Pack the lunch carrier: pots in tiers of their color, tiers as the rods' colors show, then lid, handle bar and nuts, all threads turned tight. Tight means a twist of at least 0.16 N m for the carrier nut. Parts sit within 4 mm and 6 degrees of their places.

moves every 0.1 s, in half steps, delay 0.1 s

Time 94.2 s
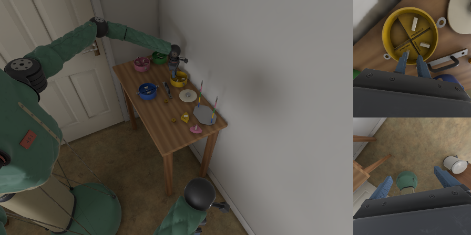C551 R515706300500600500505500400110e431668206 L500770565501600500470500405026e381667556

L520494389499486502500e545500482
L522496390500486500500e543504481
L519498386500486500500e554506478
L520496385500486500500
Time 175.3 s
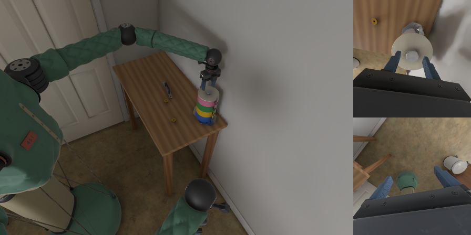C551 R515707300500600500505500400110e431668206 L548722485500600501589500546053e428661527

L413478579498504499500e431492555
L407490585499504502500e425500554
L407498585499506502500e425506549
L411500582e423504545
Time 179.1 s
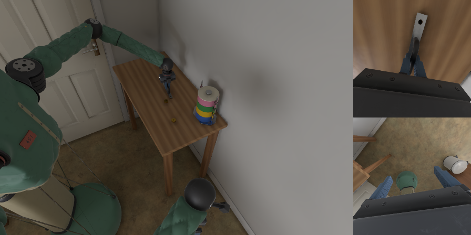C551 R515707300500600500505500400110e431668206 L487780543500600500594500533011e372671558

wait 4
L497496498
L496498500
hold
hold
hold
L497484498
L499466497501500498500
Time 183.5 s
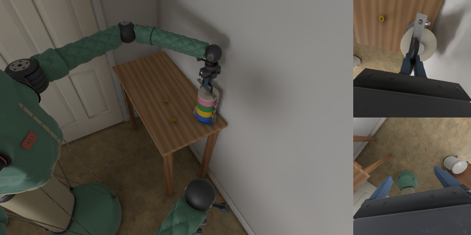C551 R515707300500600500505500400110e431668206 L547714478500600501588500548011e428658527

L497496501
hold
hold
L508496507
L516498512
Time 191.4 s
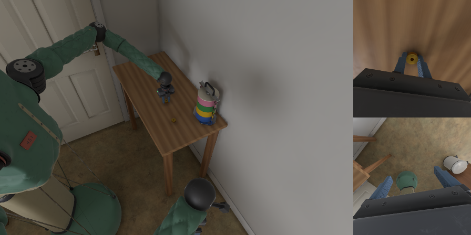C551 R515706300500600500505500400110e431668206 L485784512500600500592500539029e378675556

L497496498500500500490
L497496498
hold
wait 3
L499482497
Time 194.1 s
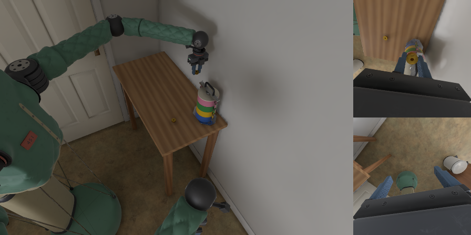C551 R516707300500600500505500400110e431668206 L534709501499600500588501548029e412656540

L528496491
L511496497
hold
hold
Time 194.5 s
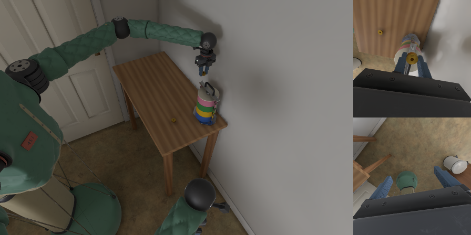C551 R515707300500600500505500400110e431668206 L542709498500600501588500548029e419656535

hold
hold
hold
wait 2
L497496501
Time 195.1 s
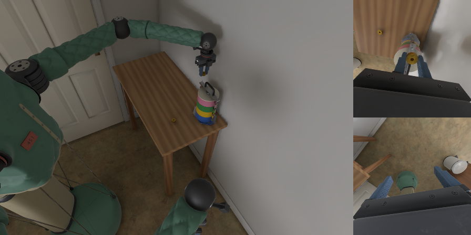C551 R515707300500600500505500400110e431668206 L542709498500600501588500548029e419656535

hold
hold
hold
L496508500
L497522501
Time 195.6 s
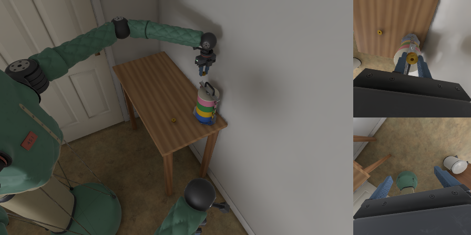C551 R515707300500600500505500400110e431668206 L542709499500600501588500548029e419656535

L497536501498500499500
L497544501
L497536501
L497526498
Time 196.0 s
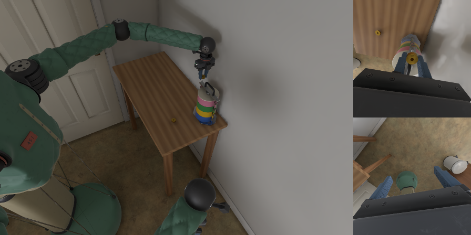C551 R515707300500600500505500400110e431668206 L542717499500600500588500548029e419660535

L497514498
L497508498
hold
hold
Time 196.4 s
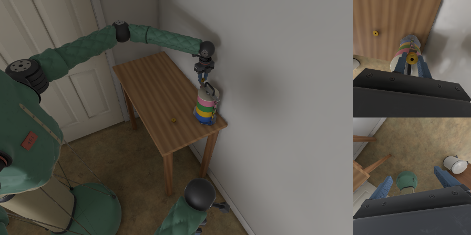C551 R515707300500600500505500400110e431668206 L542722499500600500588500548029e419662535

hold
L498506499500514500504e522504483
L498514499500532500500
L498510499500562500500
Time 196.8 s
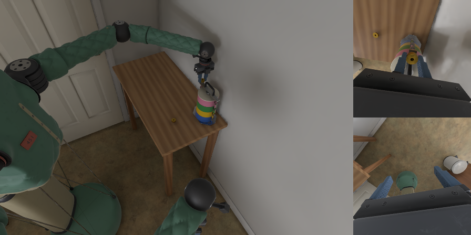C551 R515706300500600500505500400110e431668206 L542724499500600500591500541029e419662535

L497502501500590500500e521504484
L497500501502602501500
L498500499503606499500
L497498498500608500500e521506484
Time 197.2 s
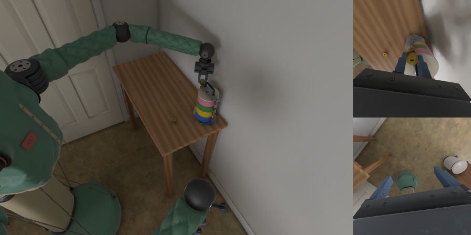C551 R515707300500600500505500400110e431669206 L542725499500600500597500476028e419662535

L497498498500608500504
L497498498500608500500e518506485
L497498498500608500500
L497498498500606500500e518504485
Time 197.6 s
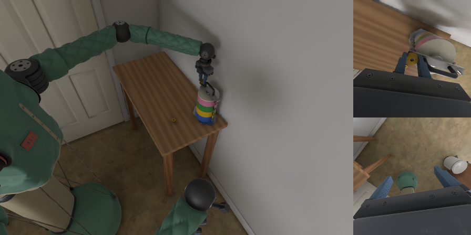C551 R515707300500600500505500400110e431668206 L543725499500600500548500412028e419662535

L497498498500604500500
L497498498500606500500
L497498498500606500500e518504485
L497498498500608500500
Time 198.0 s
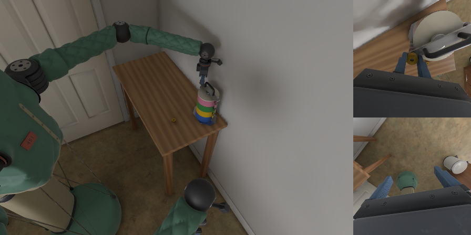C551 R515707300500600500505500400110e431668206 L543725499500600500471500404028e419662535

L496498500502608501500e518502485
L496498500500606500500
L496498500500606500500
L496498500501608498500e517502487
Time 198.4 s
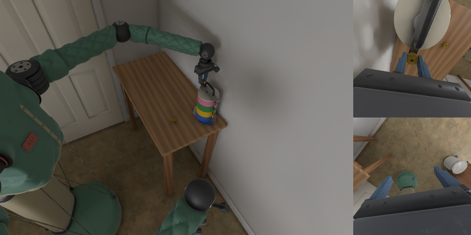C551 R515707300500600500505500400110e431669206 L542725499500600500411500455028e419662535

L496498500501606498500
L496498500500604500500
L496498500500606500500e518506485
L496498500501606498500
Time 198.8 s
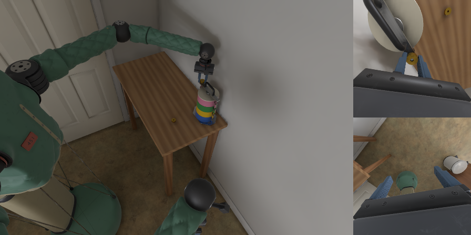C551 R515707300500600500505500400110e431669206 L542725499500600500406500534028e419662535

L497498501501604498500
L497498501500606500500e518504485
L497498501500608500500
L497498501500608500500
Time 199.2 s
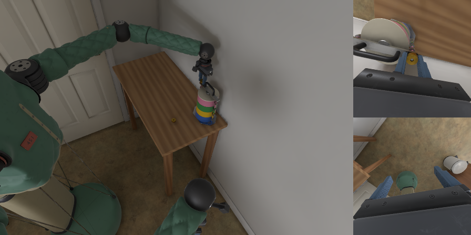C551 R515707300500600500505500400110e431668206 L542725499500600500459500591028e419661535

L497498501500598500510e521504484
L498498499501562498500
L498498499501522498500
L498498499500504500500
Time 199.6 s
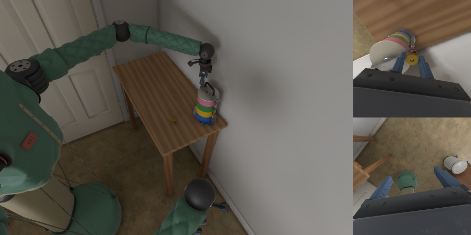C551 R515707300500600500505500400110e431668206 L542725499500600500516500599038e419661535

hold
hold
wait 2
L497494498
hold
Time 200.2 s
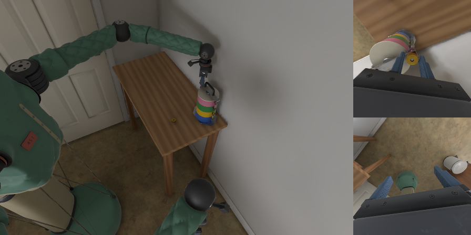C551 R515707300500600500505500400110e431668206 L542725499500600500516500599038e419661535

hold
hold
L497478498500484500500
L497460498500464500500
L496466500500434500500
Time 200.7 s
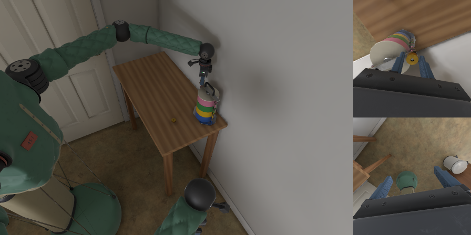C551 R515707300500600500505500400110e431669206 L542724499500600500512500599038e419661535

L496488500500408500500e523500484
L498498499500398500500e518500485
L499498497500396500500
L498496499500396500500
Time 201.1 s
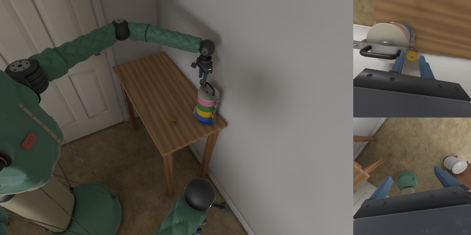C551 R515706300500600500505500400110e431669206 L542720499500600500451500587038e419659535

L498494499500396500500e518504485
L497496498500398500500
L497496498500396500500e518504485
L496498500500394500500
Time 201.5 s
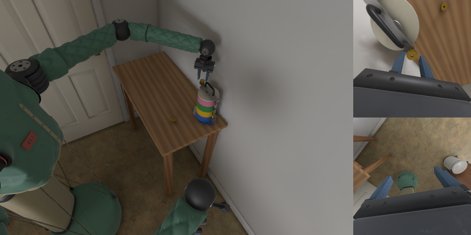C551 R515706300500600500505500400110e431668206 L542720499500600500404500527038e419659535

L498496499500396500500
L498498499500398500500e518504485
L498498499500396500500
L498496499500396500500
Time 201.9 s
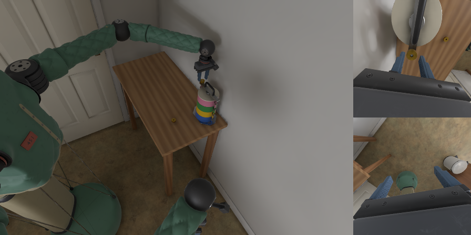C551 R515707300500600500505500400110e431668206 L542720499500600500414500449038e419660535

L497496498500398500500e518504485
L497496498500394500500
L497496498500396500500e518504485
L497498498500398500500
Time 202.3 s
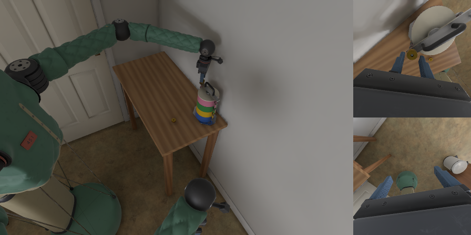C551 R515706300500600500505500400110e431668206 L542720499500600500477500403038e419659535

L498494499500396500500e518502485
L498498499500396500500
L498496499500396500500
L498496499500398500500e515506486
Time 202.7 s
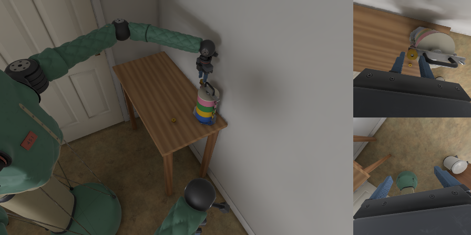C551 R515707300500600500505500400110e431668206 L542720499500600500553500415038e419659535

L498496499501396498500
L497496498501396498500
L497498498498394499500e517504487
L498496499498396499500
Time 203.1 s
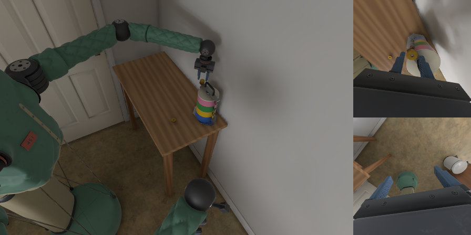C551 R515707300500600500505500400110e431668206 L542720499500600501598500478038e419660535

L498494499500396500500
L497494498500394500500e521504484
L496500500500400500500
L497516501500422500500
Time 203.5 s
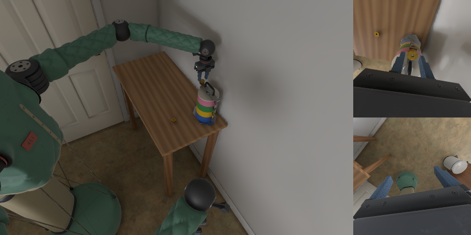C551 R515707300500600500505500400110e431669206 L542720499500600500584500554038e419660535

L498532499500450500500
L498524499500476500500
hold
L497496498
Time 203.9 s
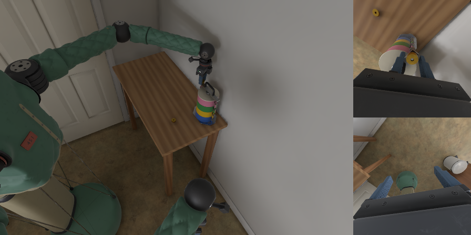C551 R515707300500600500505500400110e431668206 L542725499500600500555500583038e419662535

L497494498501500498484
hold
L497496498
hold
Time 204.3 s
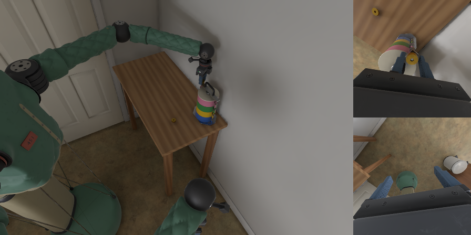C551 R515707300500600500505500400110e431668206 L542725499501600500555499584030e419662535

hold
hold
L497498498500544500500e521502484
L497498498500588500500
L497498498500602500500
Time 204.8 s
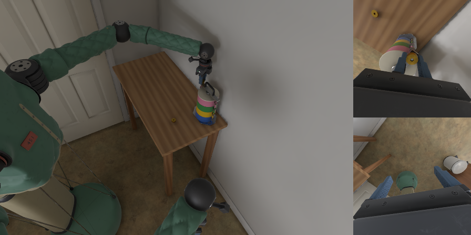C551 R515707300500600500505500400110e431668206 L542725499501600500565499576029e419662535

L497498498500602500500e521502484
L497498498500604500500
L497498498502604501500
L497498498502604501500e522508483
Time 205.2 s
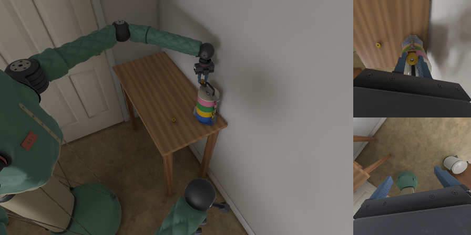C551 R515707300500600500505500400110e431668206 L542725499501600500600499509029e419661535

L497498498500604500500
L497498498500604500500e521502484
L497498498500606500500
L497498498500604500500
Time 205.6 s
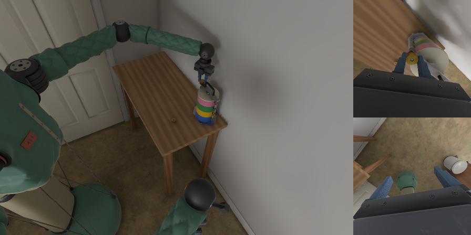C551 R515707300500600500505500400110e431668206 L542725499501600500577500436029e419661535

L497498498502604501500e522508483
L497498498502602501500
L497498498500602500500e524502482
L497498498500604500500
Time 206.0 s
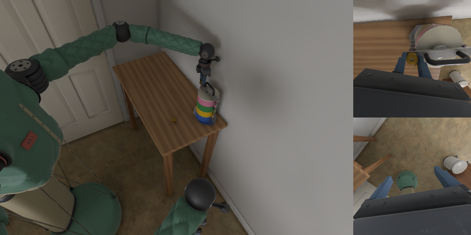C551 R515706300500600500505500400110e431668206 L542725499500600500510500400029e419662535

L497498498500606500500
L497498498502604501500e521506484
L497498498500602500500
L497498498500604500500e518508485
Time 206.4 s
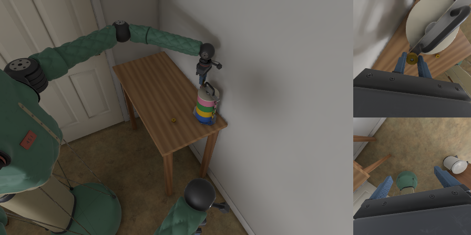C551 R515707300500600500505500400110e431668206 L542725499500600500436500423029e419661535

L497498498500604500500
L497498498501602498500e521504484
L497498498501602498500
L497498498500604500500
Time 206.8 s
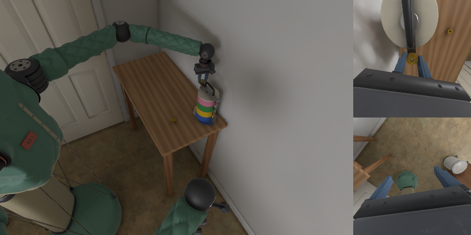C551 R515707300500600500505500400110e431668206 L542725499500600500400500490029e419661535

L498496499500602500500e518504485
L498498499500602500500
L497498498501604498500e517504487
L498498499501604498500
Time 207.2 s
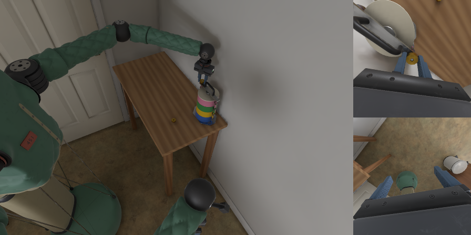C551 R515707300500600500505500400110e431668206 L542725499500600500422500563029e419661535

L498498499500602500500
L498498499500604500500e518504485
L498498499500596500510
L498498499500558500508
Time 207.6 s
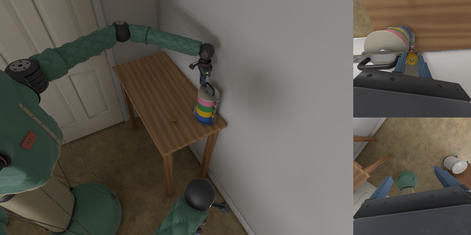C551 R515707300500600500505500400110e431668206 L542725499500600500491500600029e419661535

hold
hold
L497494498500500500500
hold
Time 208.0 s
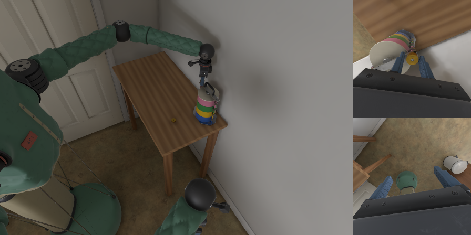C551 R515707300500600500505500400110e431668206 L542726499500600500516500599037e419661535

L497494498
hold
hold
hold
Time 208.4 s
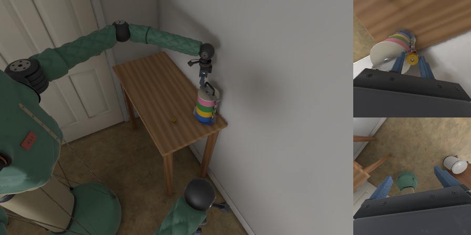C551 R515707300500600500505500400110e431668206 L542725499500600500517500599037e419661535

hold
L498478499501484498500
L498460499501464498500
L496468500500434500500e517490487
L494488499499408502500e518498485
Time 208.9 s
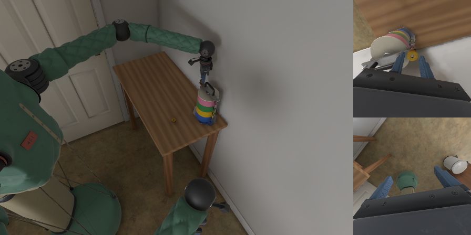C551 R515707300500600500505500400110e431668206 L542720499501600500498500600037e419660535

L498496499500396500500e518506485
L499496497500396500500
L498498499500394500500e518506485
L498496499500394500500
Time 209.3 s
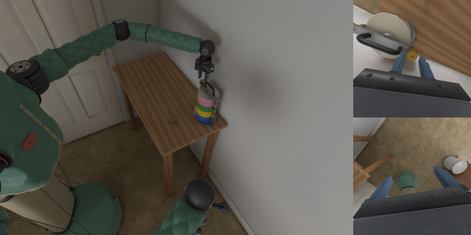C551 R515707300500600500505500400110e431669206 L542720499500600500428500570037e419659535

L497496498500396500500
L497498498500394500500e518506485
L498496499500394500500
L498494499500394500500
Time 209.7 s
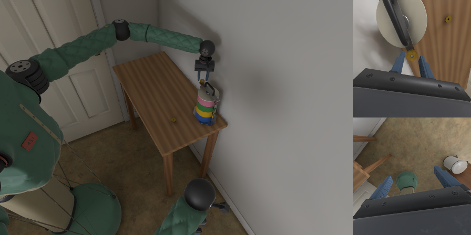C551 R515707300500600500505500400110e431669206 L542720499500600500400500497037e419659535

L497498498500394500500e518504485
L498496499500394500500
L497496501500396500500
Re514506512 L496498500500398500500e518506485
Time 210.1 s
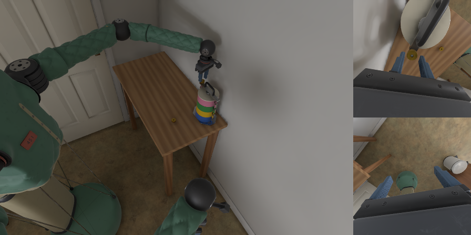C551 R515707300500600500505500400110e431668206 L542720499500600500433500426037e419659535

L497496498500396500500
L498496499500396500500
L498496499500396500500e518502485
L497498498500394500500
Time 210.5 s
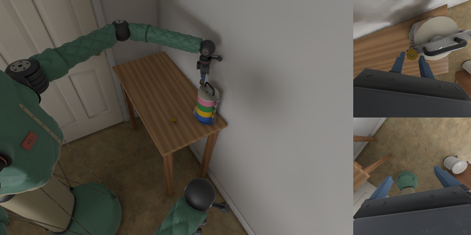C551 R515707300500600500505500400110e431668206 L542720499500600500506500400037e419660535

L497496498501398498500
L498496499501398498500e521506484
L498496499498394499500
L497496498498394499500e517502487
